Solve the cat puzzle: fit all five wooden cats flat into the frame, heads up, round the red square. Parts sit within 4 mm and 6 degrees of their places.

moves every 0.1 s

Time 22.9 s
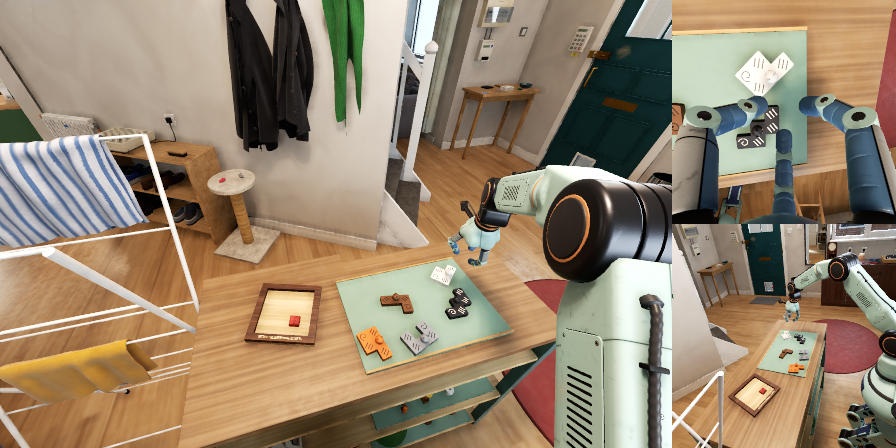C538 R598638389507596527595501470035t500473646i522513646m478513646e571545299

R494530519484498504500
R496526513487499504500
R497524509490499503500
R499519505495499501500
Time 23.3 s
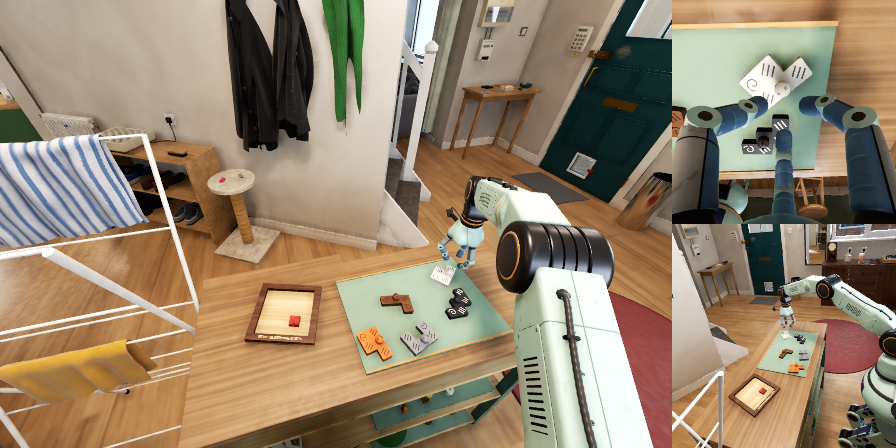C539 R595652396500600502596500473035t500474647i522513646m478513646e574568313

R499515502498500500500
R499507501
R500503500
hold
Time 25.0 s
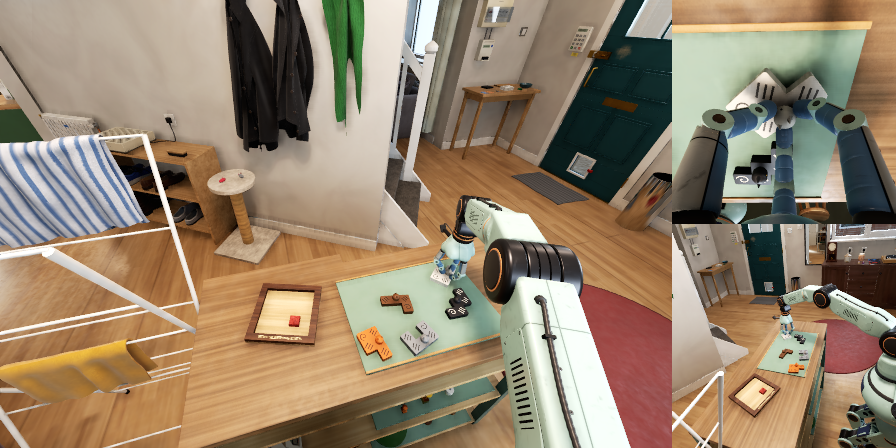C538 R595667396499600500596501473019t500484647i516509647m485509647e574578316

Rt500509495i488493493m512493493
Rt500519489i476486484m523486484
Rt500526485i469482476m530482476
R500498500t500522487i473485480m526485481
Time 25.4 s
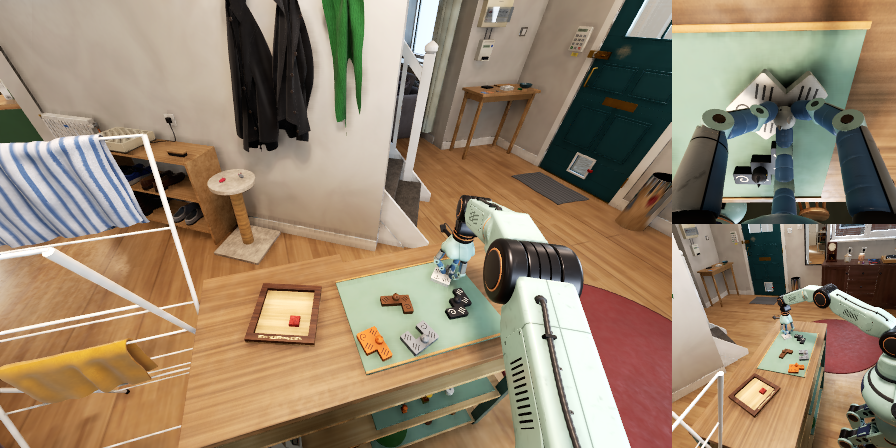C538 R595667396500600500596501473015t500485646i514508646m487508646e574578316

R500489500t500517491i478488486m521488486
R497479500500499500500
R486468498500493500500m521487486
R471463496500486500500
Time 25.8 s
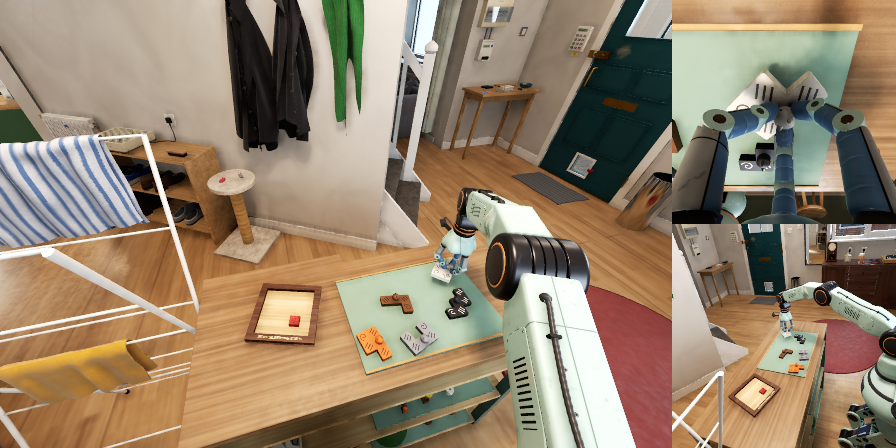C538 R594661396500600500597501474015t500485646i514508646m487508646e573572315

R455469493499480500500t500518490i477487484m522486485
R445482491499475500500
R441492491500472500500t500521488i474485481m525485482
R440496491500472500500t500523487i471484479m528483479
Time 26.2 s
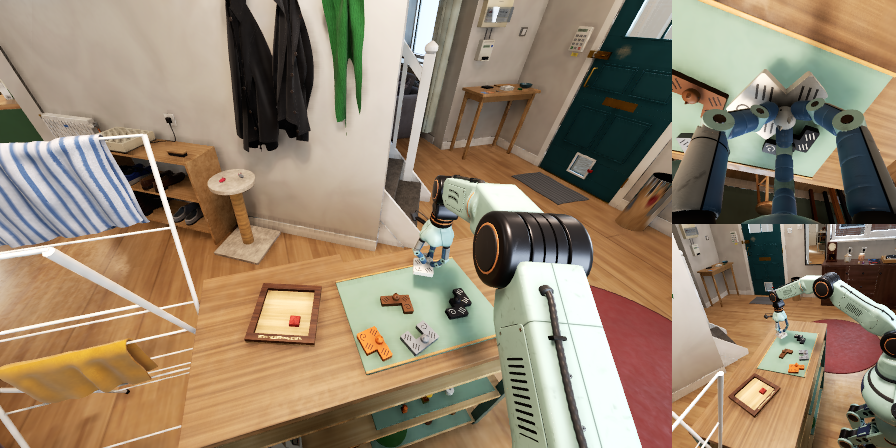C538 R574650393500600500600500506015t500485646i514508646m487508646e561559311

R439498490499472500500t500524485i470483477m529483477
R440500491499472500500
R440500491499472500500
R439500491500472500500
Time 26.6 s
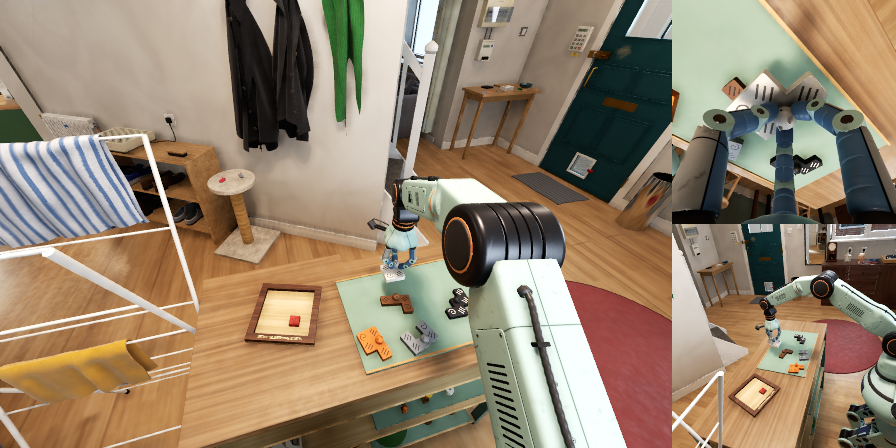C538 R544649388501600500585499552015t500486645i514508646m487508645e549555308

R440500491500472501500
R438500490499471501500
R440500490499472500500
R440500491500472500500
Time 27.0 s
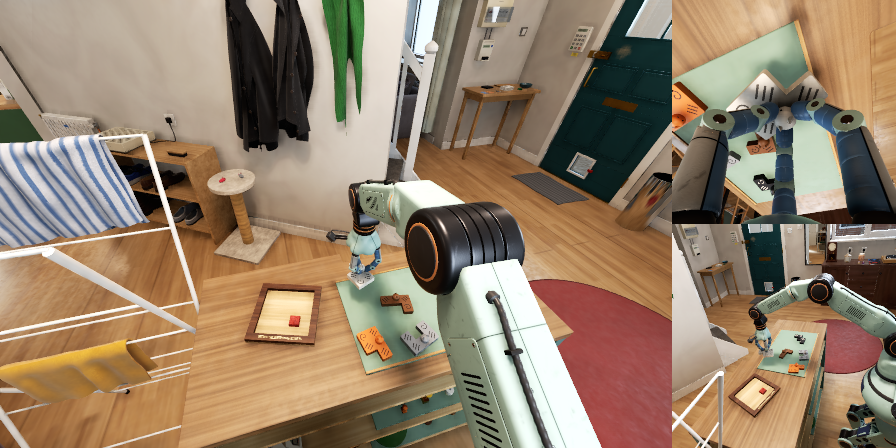C538 R517649384501600500556500583015t500486645i514508646m487508645e536554306

R439500491500472501500
R440500491499473501500
R440501490499472500500
R440502491500472500500
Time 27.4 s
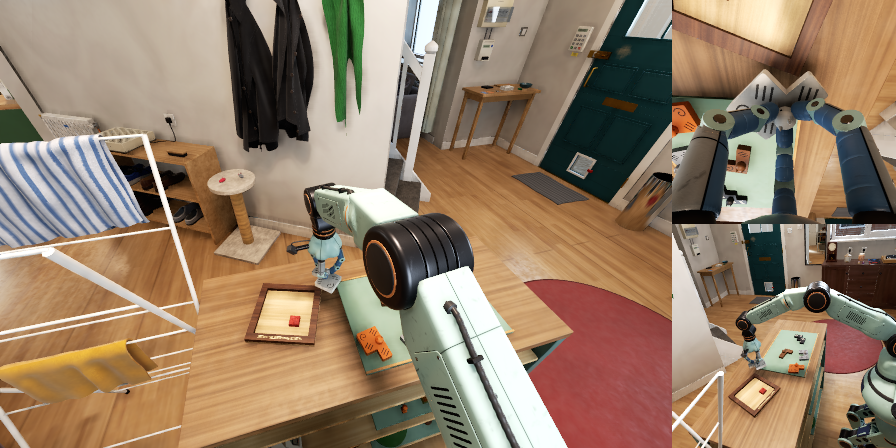C538 R491649380501600499516500599015t500486645i514508646m487508645e523559305

R442506491500473500500
R447511492499475500500
R459516494499481501500
R472520496500487501500
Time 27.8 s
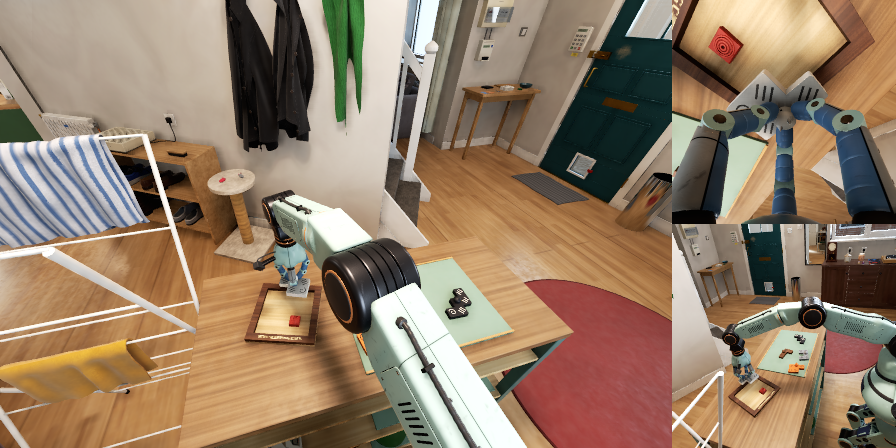C538 R469654377502600499481501598015t500486645i514508646m487508645e512571305

R485519497500493501500
R495515499
R499508500
R500503500501500500500
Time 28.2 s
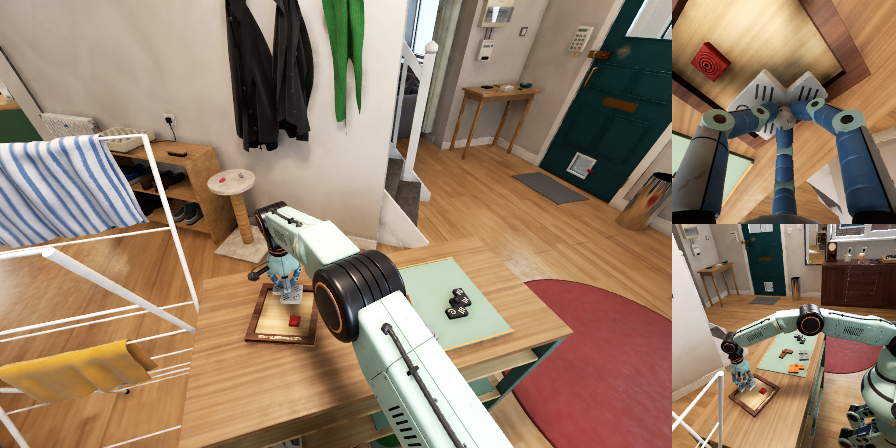C538 R465660376501600499474501597015t500486645i514508646m487508645e509576305

hold
hold
hold
R501502501
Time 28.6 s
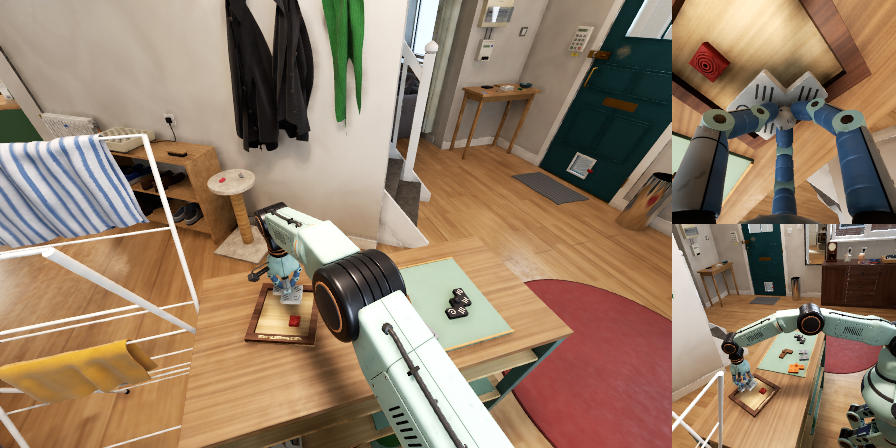C538 R465660376501600500474500597015t500486645i514508646m487508645e509575305

R502504502499501501500t500523486m528482478
R502505502
R503505502
R502505501
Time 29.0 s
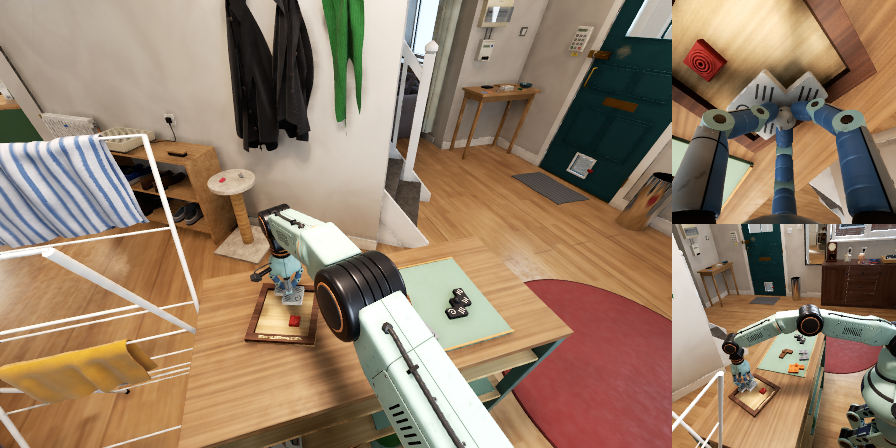C538 R466662377500600499475501597015t500486645i514508646m487508645e509577306

R501505500
R500506500
R500506500
R500505501
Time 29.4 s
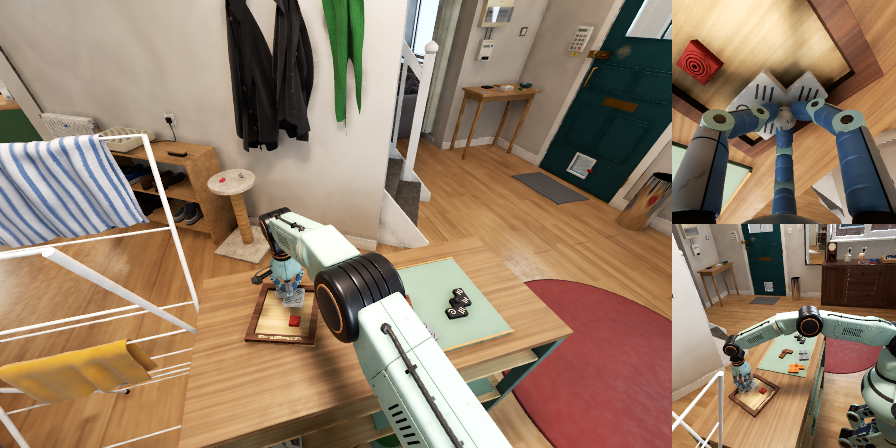C538 R466665377500600499475501597015t500486645i514508646m487508645e509578306

R500505501
R500505500
hold
R500501500
hold
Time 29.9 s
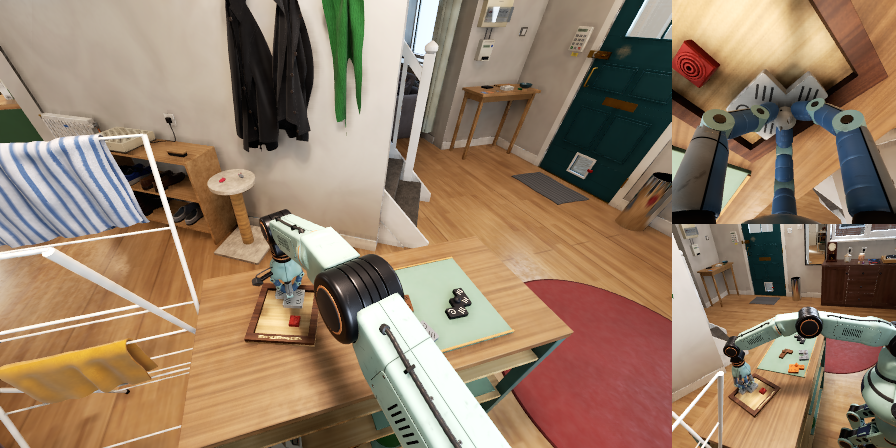C538 R466667377500600499475501597015t500486645i514508646m487508645e509579307

hold
Rt500521488i472484480m526483480
Rt500510496i486492493m513492493
Rt500499500i501500500m499500500
Rt500498500i502501500m498501500
Rt500497500i502502500m498501500
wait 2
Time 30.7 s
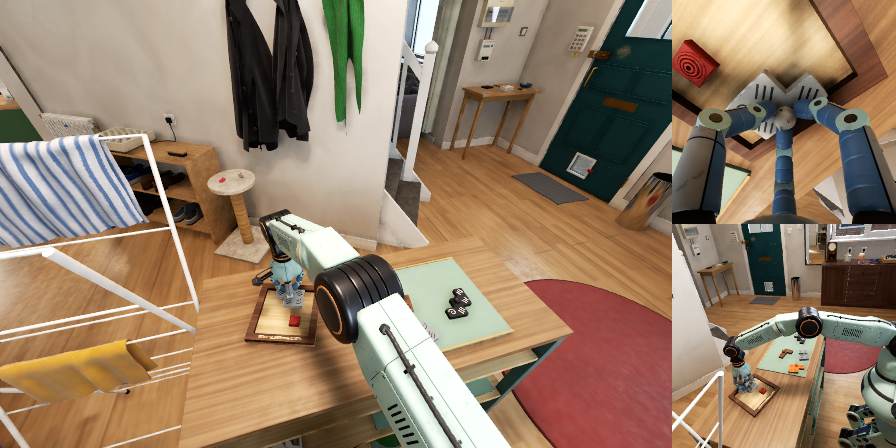C538 R466667377500600499475501597021t500482646i516510646m484510646e509579307

hold
Ri501500500m499501500
R500493500t500494500i506503500m495503500
R501483500t500493500i507503500m494503500
R505472497503500502500i505502500
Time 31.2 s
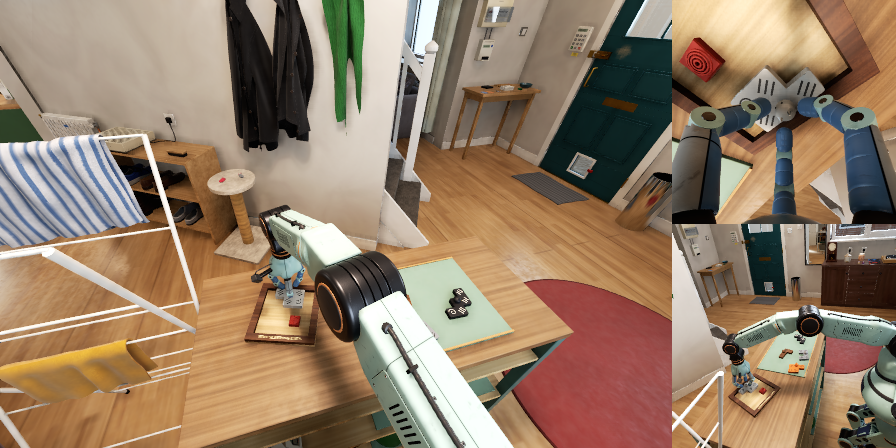C539 R466663377500600499475501597030t500477646i520512646m481512646e509577306

R513464492507500504500
R522466486511500506500
R529477481514500508500
R537486475514500507500t500499500
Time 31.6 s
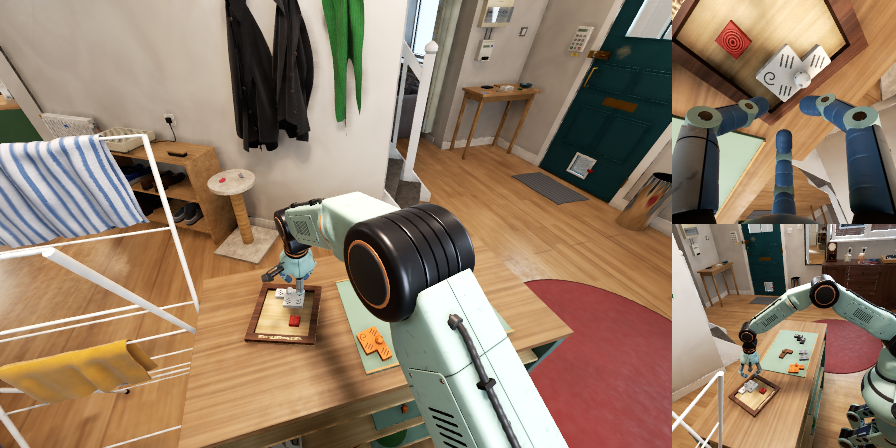C538 R474651372492599515476483596035t500475646i523513646m478513646e519550297

R542491471512500505500
R545496470508500503500
R545499471503500500500
R544500472499501498500
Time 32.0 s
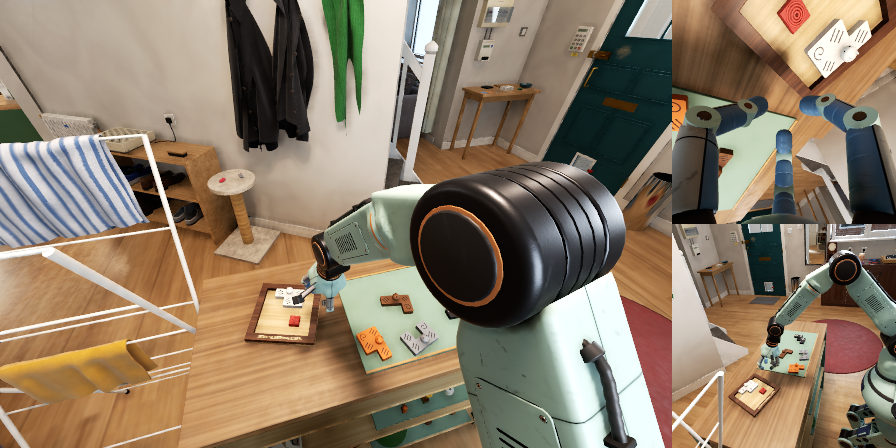C538 R495648359487595528477470592036t500474646i523513646m478513646e532532285

R545501471498501497500
R545501472496500496500
R545502472494500495500
R542504475490500494500
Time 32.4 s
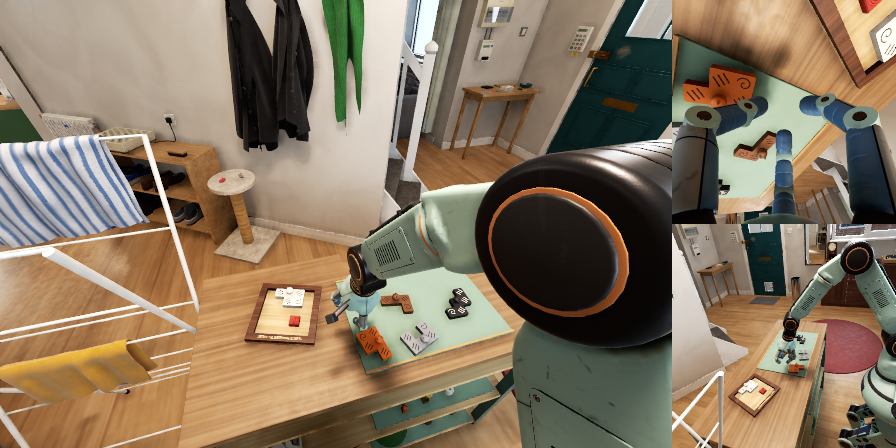C538 R515649346492597522476477594036t500474646i523513646m478513646e540524278

R538507477485500494500
R532511481485500495500
R525515486487500495500
R516515491490500496500
